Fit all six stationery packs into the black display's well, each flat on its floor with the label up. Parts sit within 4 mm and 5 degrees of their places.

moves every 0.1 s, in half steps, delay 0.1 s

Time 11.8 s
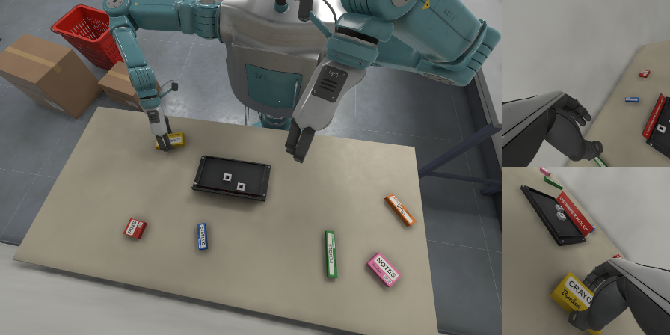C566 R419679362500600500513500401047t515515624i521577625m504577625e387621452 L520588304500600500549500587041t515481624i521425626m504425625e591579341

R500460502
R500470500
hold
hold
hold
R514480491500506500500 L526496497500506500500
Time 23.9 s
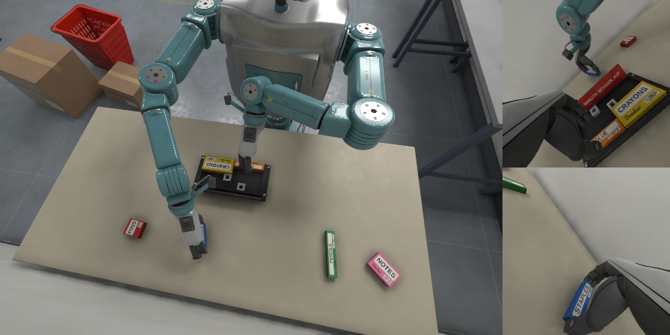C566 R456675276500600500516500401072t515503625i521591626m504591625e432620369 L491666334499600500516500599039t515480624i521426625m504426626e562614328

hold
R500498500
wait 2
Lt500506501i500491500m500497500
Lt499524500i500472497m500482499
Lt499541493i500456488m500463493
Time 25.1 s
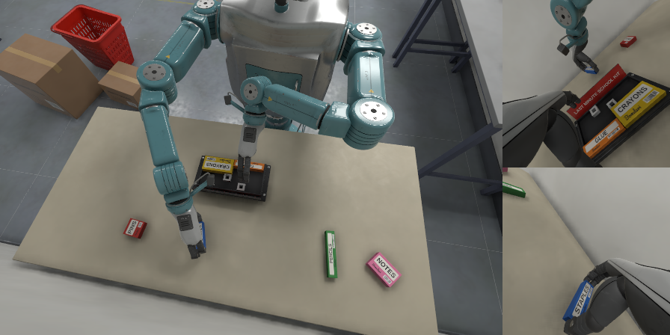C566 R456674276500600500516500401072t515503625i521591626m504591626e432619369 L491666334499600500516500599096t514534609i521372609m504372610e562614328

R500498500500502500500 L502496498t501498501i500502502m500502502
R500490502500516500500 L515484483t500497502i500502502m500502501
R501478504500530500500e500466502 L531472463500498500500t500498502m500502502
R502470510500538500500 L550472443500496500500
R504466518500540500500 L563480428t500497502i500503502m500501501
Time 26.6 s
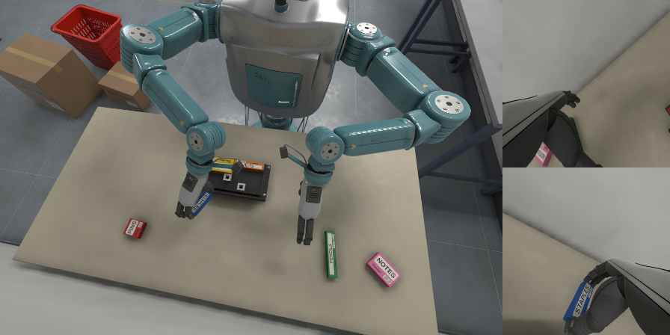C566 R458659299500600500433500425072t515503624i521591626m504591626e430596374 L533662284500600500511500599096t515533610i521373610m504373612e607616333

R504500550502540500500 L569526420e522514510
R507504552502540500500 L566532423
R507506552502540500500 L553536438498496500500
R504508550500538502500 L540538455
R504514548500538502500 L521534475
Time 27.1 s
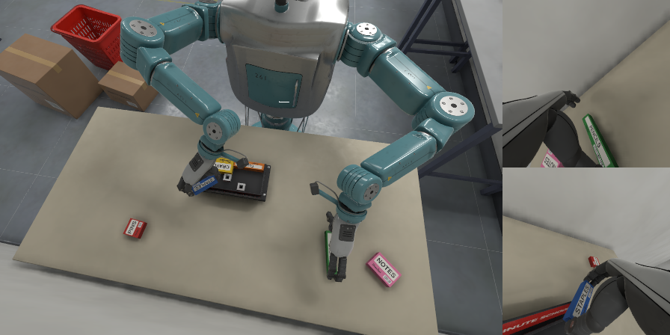C566 R460660313500600500411500454072t515503624i521591626m504591626e432594374 L549670265499600499508501600096t515533610i521373610m504373612e610621335

R503520546502540500500 L508528490
R504522538502540500500e514508491 L502516498
R502524530502540500500e518508488
R502524520500540500500
R500522512500538500500
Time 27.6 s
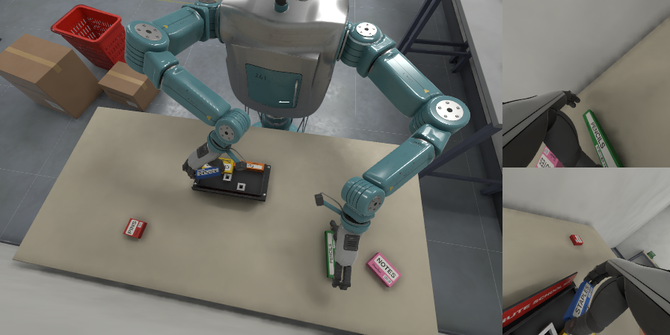C566 R460666323500600501401500490072t514503624i521591626m504591626e435596372 L552675263500600499508501600096t515533610i521373610m504373612e611622335

R501520506502538500500
R500516502502536502500
R500512500500522502500
R500510500500508500500
hold
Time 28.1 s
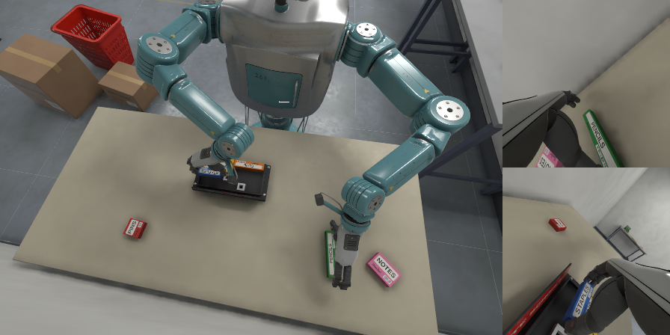C566 R460670324500600501402499518072t514503624i521591626m504591626e439601369 L552675263499600499508501600096t515533610i521373610m504373612e611622335

hold
hold
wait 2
R498502500 L500506500
R498506502t501509500 L500514500
R498510502 L500520500
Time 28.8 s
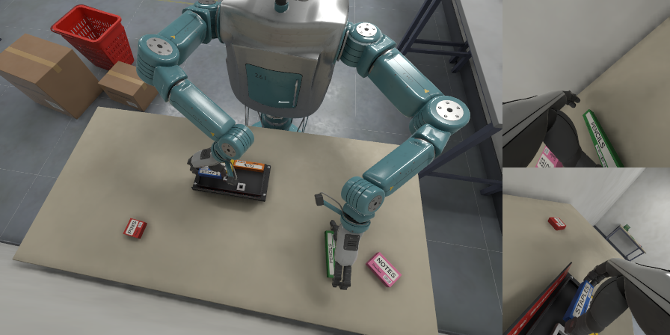C566 R460671324500600501402500518072t515503624i521591626m504591626e438601369 L551676263499600499508501600096t515533610i521373610m504373612e610623335

R500510500 L500522500
R500508502500500502500 L500522500
R503506504501500504500 L500518500
R503508504 L500514500
R500510502 L500510500
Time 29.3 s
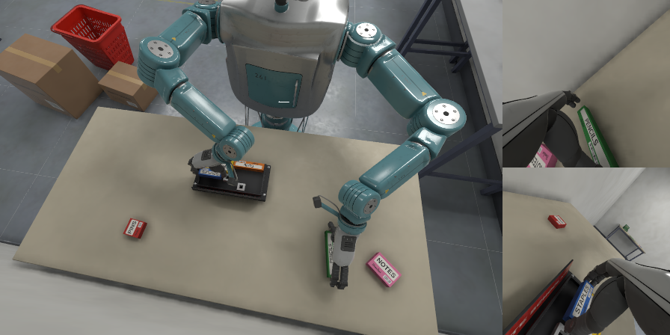C566 R461673325498600502402498518072t515503624i521591626m504591626e439603368 L551681263499600499508501600096t515533610i521373610m504373612e610625335

R502506500 L500506500
R504502499
R504504499
R502508500
R500508500500500498500
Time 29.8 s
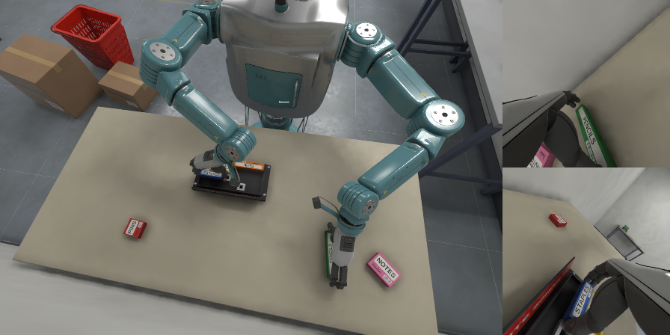C566 R461675325498600502402498518072t515503624i521591626m504591626e440604368 L551682263499600499508501600096t515533610i521373610m504373612e610625335

R498508500499500496500
hold
hold
hold
R500502500t500505500i500498500m500498499 L500502500t500494504i500507505m500506504
R500504500t501500500i500499500m500499500 Lt500489508i500512509m500511509
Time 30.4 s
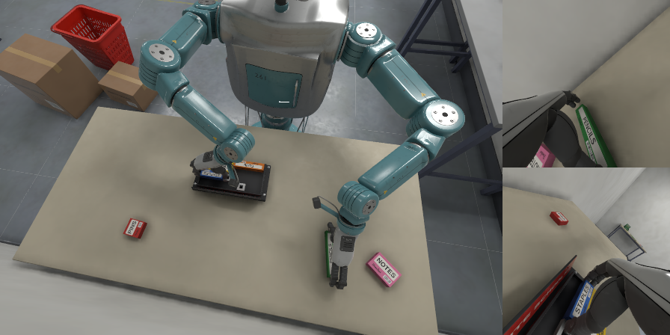C566 R461676325500600501402500518072t515503624i521591626m504591625e439604368 L551682263499600499508501600096t515533610i521373610m504374612e610626335

Rt500499500i500501500m500501500 Lt500488508i500513509m500512509
R500500500t500498500i500502500m500502501 Li500505504m500505504
R500490500t500498500i500503500m500503500 Lt500501501i500502501m500501500
R500476500t500497500i500503500m500503500 Lt500503497i500504501m500501499
R500452500t500492500i500508500m500507500e502468508 Lt500500499i500506502m500503500
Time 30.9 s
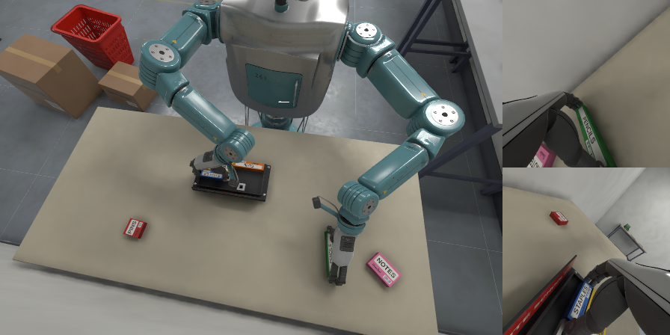C566 R461675325500600501402500518078t515501624i521593626m504593625e439603369 L551682263499600499508501600096t515526616i521382617m504382619e610626335

R500436500t500493500i500506500 Lt500496501m500504501
R500452500t500496500 L500494502t500494503
L500486500t500493503i500506503m500505502
L500470498t500494503i500507504m500505503
L500460500t499494502i500508504m500506503
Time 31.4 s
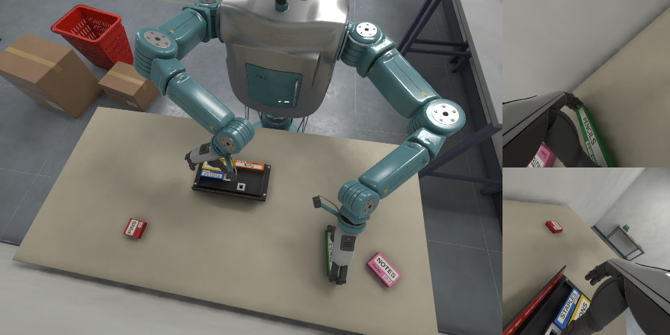C566 R461665325500600501402500518091t515494624i521600626m504599626e439598370 L551681263499600499508501600096t516524616i521384618m504384619e610624335

L500470502t499495502
L500488500
hold
hold
R495484497500484500500 L491480506500514500500e504484501
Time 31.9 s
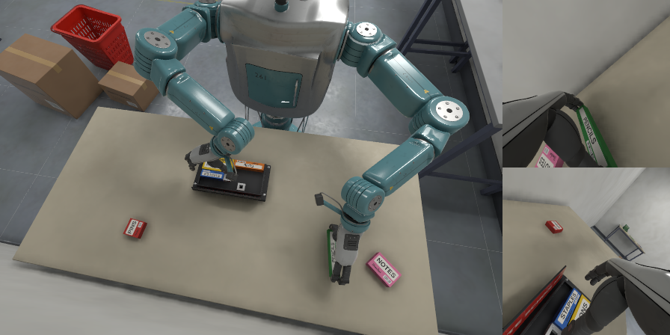C566 R461665325500600501402500518091t515494624i521600626m504599626e439598370 L552676263499600499508501600096t516523617i521384619m504384621e611623335

R486468491500468500500 L480460512500530500500
R469460480498462500500 L460450525500538500500
R457462470500460498500 L442456536502538500500t498497501
R448468464500460498500 L431464543502538500500
R443474461500460500500e461482528 L426470546500538500500
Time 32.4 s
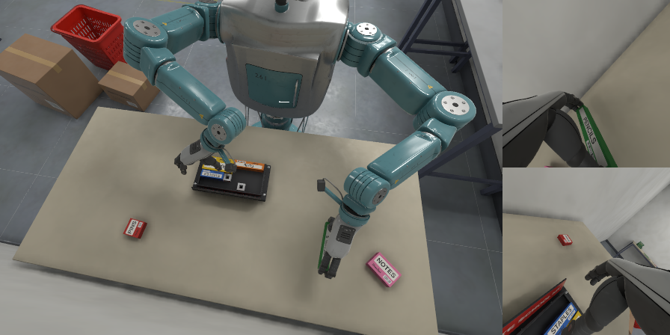C566 R454657320500600501401500488091t515494624i521600626m504599626e430593376 L542666269500600500536501593096t516523617i521384619m504384621e610618335

R441478459500460500500 L424476548500536500500
R438482458498460500500 L425484550500536502500e475490489
R436488458498460500500 L422486549500538502500
R438490458500460500500 L422488549500538500500
R438492458500460500500 L422492549502536500500
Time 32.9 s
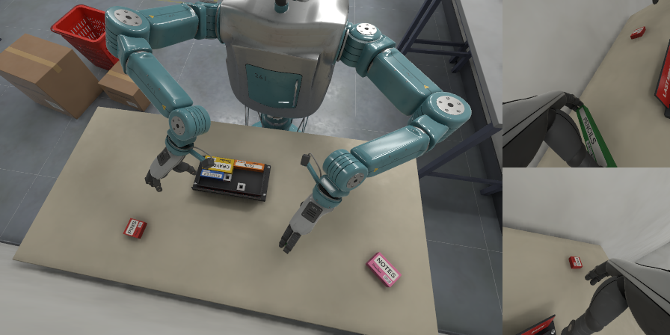C566 R437652309500600501412500452091t515494624i521600626m504599626e420592382 L521660282499600499566501576096t515523617i521384619m504384621e603616331

R438494458498460500500 L422494549502536502500
R436496458498462500500 L422496549500538502500e454496487
R436498458498462500500 L422498549500538502500
R438502456498460500500 L422500549500536502500
R438506456500460500500 L423504551500536500500
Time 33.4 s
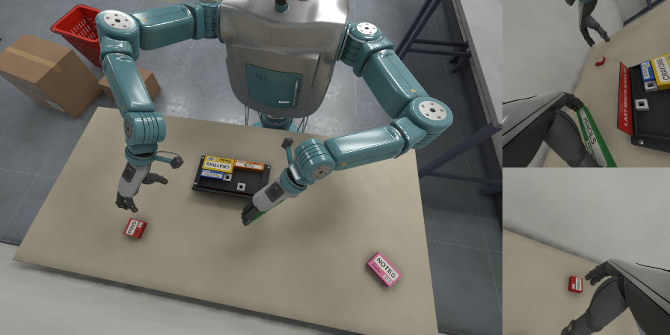C566 R420651298500600501435500424091t515494624i521600626m504599626e412598386 L500659296499600501587501549096t515523617i521384619m504384621e590617328

R438506458500460498500 L422506549500538500500
R439508460498460500500 L424508548500538502500
R439514460498460500500 L424510548500536502500
R445520462498462500500 L424516548500536502500e433510500
R459526472498476500500 L426524548500538502500
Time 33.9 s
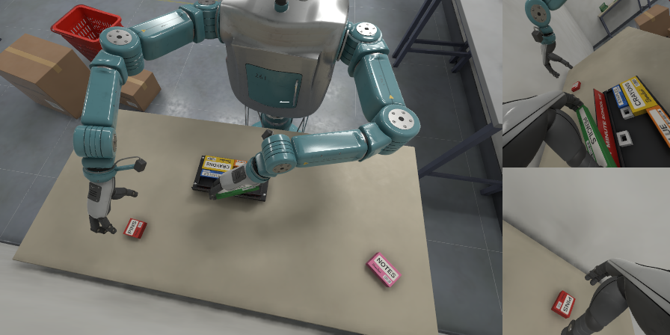C566 R404654286501600501466501406091t515494624i521600626m504599626e414609381 L480661309498600501599501516096t515523617i521384619m504384621e572620327

R474528483 L433528542500538502500
R488518492 L452532532500536500500
L470534521498534502500t498497501m501507502
L486530509498522502500
R500498500500500502500 L495522503
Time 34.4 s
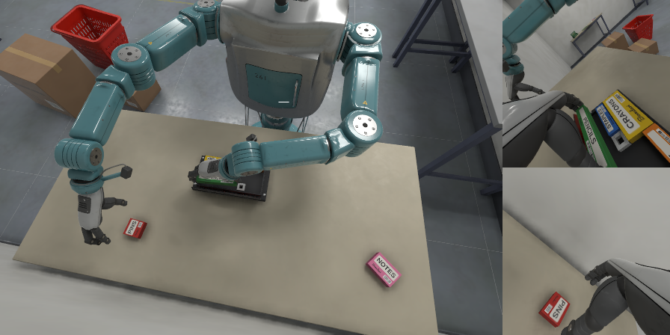C566 R399658283500600500473500404091t515494624i521600626m504599626e417613378 L466670318498600502599503483096t515523617i521384619m504385621e559627329

L500512500
hold
hold
hold
hold
L498504500500498498500
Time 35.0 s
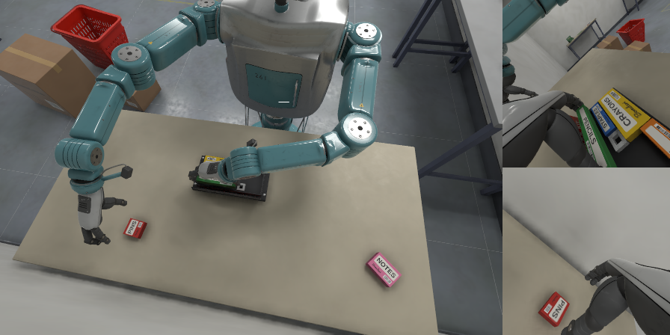C566 R399658283500600500473500404091t515494624i521600626m504599626e417613378 L466672318497600501598503482096t515523617i522384619m505385621e559628329

L498510498
L498512500500498498500
L500512500
L500508502494500501500
L501506504489500504500
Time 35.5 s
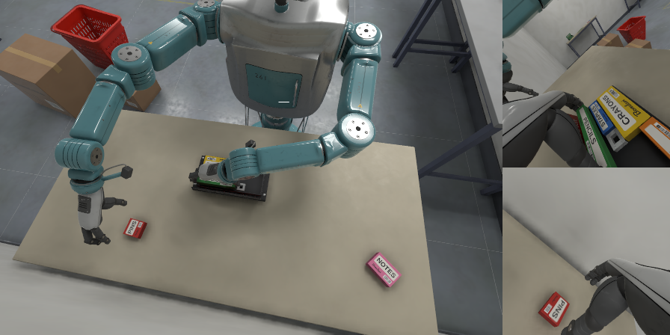C566 R399658283500600500473500404091t515494624i521600626m504599626e417613378 L466675318499600500599501483096t515523617i522384619m505385621e559629329

L501506504491500504500
L500508502
L502506502t500497501
L507504503
L507504503
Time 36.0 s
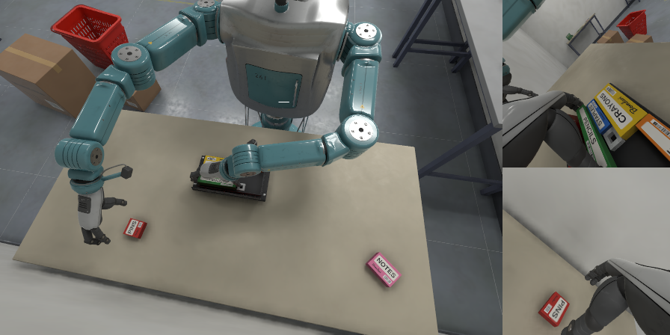C566 R399658283500600500473500404091t515494624i521600626m504599626e417613378 L466676319497600496599502483096t515523617i522384619m505385621e561630328

L502508502
L498510498507500496500
L497508495511500496500
L497504496507500496500
L500500498504500499500
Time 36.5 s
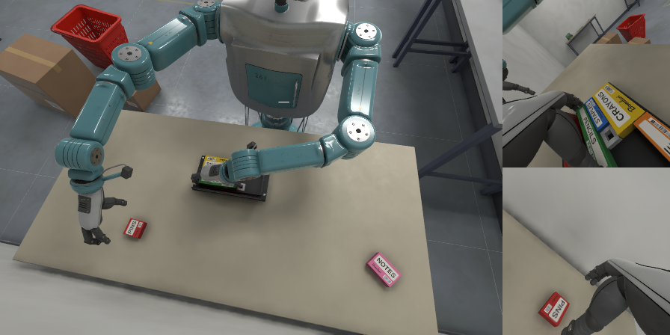C566 R399658283500600500473500404091t515494624i521600626m504599626e417613378 L466678318499600501599501483096t516523617i522384619m505385621e559631329

L500500500e500492500
L500500500e502492500
hold
Lt500497501i499506502m500505501
Lt499499501i500502501m500502501
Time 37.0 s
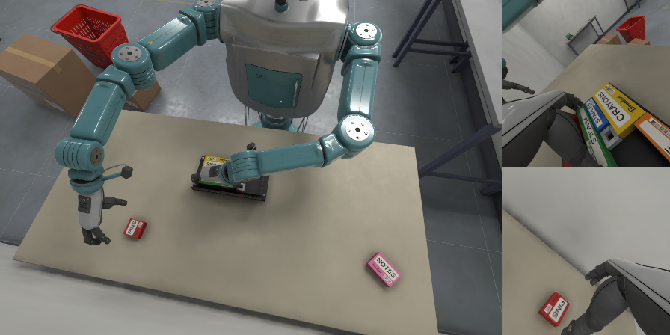C566 R399658283500600500473500404091t515494624i521600626m504599626e417612378 L466678318499600502599501483096t516523617i521384619m505385621e559630329

L500502500t500501500i500499500m500499500
Lt501501499i500499499m500499499
L500500500t505502498i500498498m500498498
L500492500t502503498i500498498m500498498
L500480500t500506496i500494495m500493494
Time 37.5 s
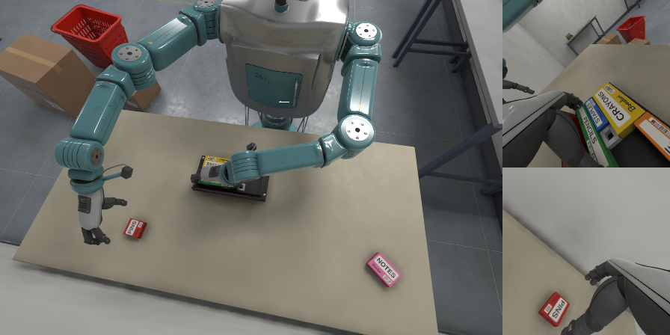C566 R399658283500600500473500404091t515494624i521600626m504599626e417612378 L466678318499600502599501483096t519526615i522382617m505382619e559630329

L500464500t496506495i500492493m500491492
L502448502t497504496i500494495m500493494
L509430506t498502498m500497497
L520420510
L534422517
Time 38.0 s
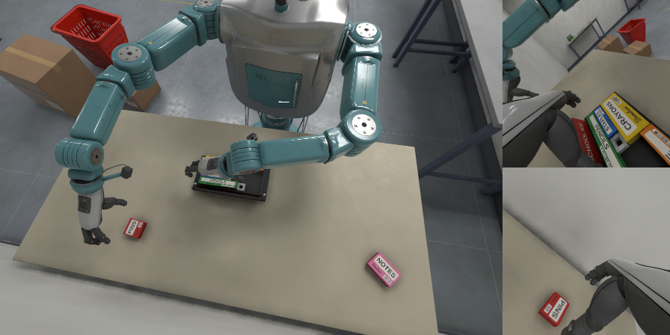C566 R399658283500600500473500404091t515494624i521600626m504599626e417612378 L468662320499600501599501483096t516532611i522374611m505374612e561623328

L546432523e545460493
L548452525e548468494
R500500500 L541470522
L523486514
hold
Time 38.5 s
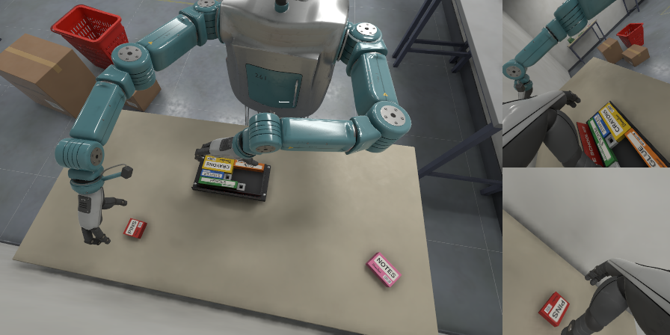C566 R399658283500600500473500404091t515494624i521600626m504599626e417613378 L479651325499600501599502483096t516532611i522374611m505374612e572616327

L500500500
hold
B501500501
B506499511
B513498528
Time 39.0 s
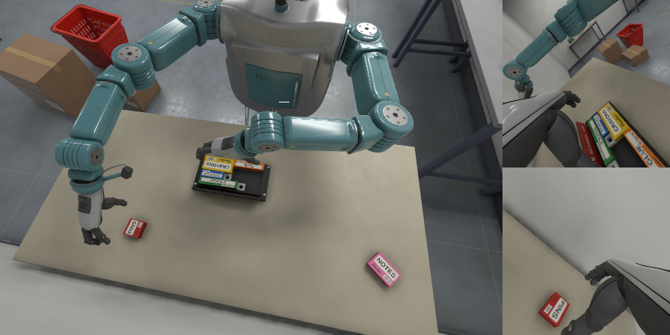C566 R401658281500600500474500403091t515494624i521600626m504599626e417613376 L480650324499600501599501485096t516532611i522374611m505374612e573616326

B520498540
L501502496500500500500 B520498540
B514499528
hold
hold
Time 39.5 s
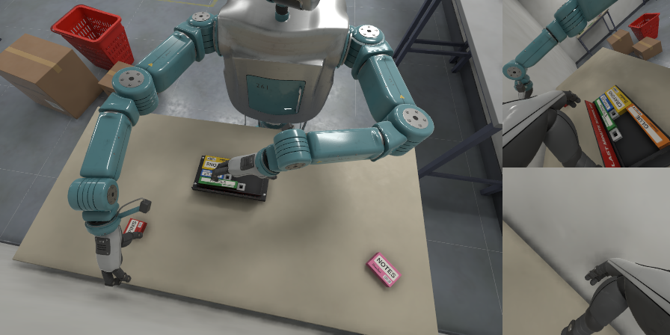C566 R417658260500600500485500401091t515494624i521600626m504599626e423613356 L491651311499600501600501496096t516532611i522374611m505374612e583616325

hold
hold
hold
hold
hold
R487490517500504500500t500506501i500497500m500496500 L520484488500488500500
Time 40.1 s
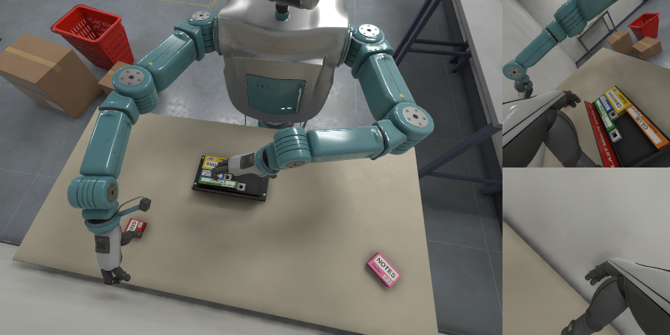C566 R416658261500600500485500401091t515494624i521600626m504599626e423613357 L490651312499600501600501495096t516532611i522374611m505374612e583616325

R471484537500506500500t500511501i500491500m500491500 L545468472500478500500
R455496558500508500500t500511500i500490499m500489499 L571468459500474500500
R447518570500508500500t500500499i500502500m500501500 L588478449500474498500
R443540571500508498500t500504500i500499500m500499500 L596490441500472498500e571492518
R448552566500508498500t500502500i500496500m500497500 L598496441500472500500e572496522
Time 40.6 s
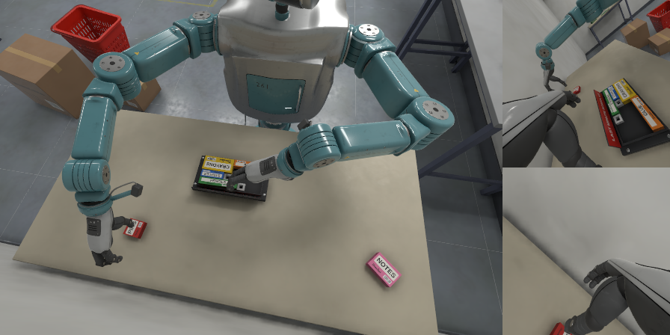C566 R406659274499600500479500402076t515502624i521594626m504593625e404611372 L507645302499600501599501516096t516532611i522374611m505374612e598613328

R463556548502508500500i500497500m500497500 L598500441500474500500e566502523
R477554529502506500500t500507500i500497500m500497500 L600504441500474498500e558504523
R491542514t500501500 L598508439500472498500e552506524
R495528505500502500500t500502500i500499500 L596512441500472498500e548506525
R500514502t500497500i500499500 L597516443500474498500
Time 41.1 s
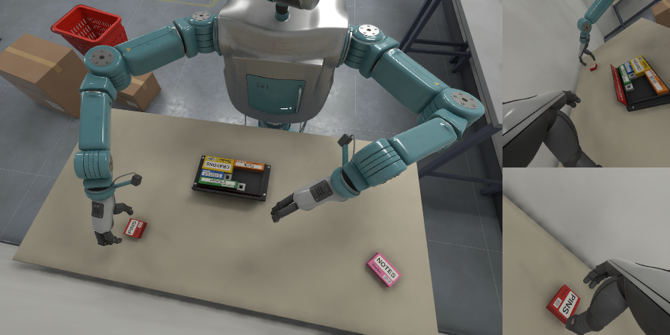C566 R399672283500600500474500403066t515508625i521589626m504589625e398615379 L533646286499600500592501540096t516532611i522374611m505374612e614614335

Rt500498500 L598520441500474498500
L594526442500474500500
L589534447500474500500
L571544459498484498500
L547546472
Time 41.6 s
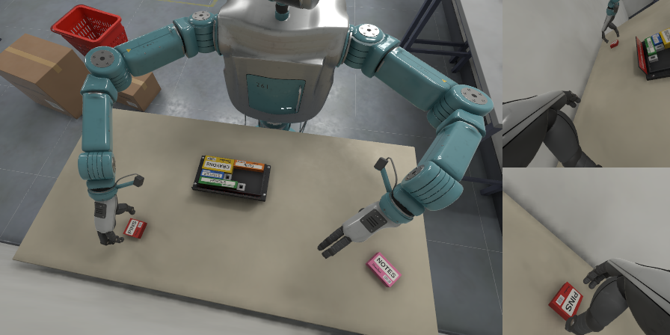C566 R399673284500600500473500404067t515506625i521588626m504588625e398615379 L558653271499600501580500561096t516532611i522374611m505374612e622619339

L523530485
hold
L500500500
hold
R500504498
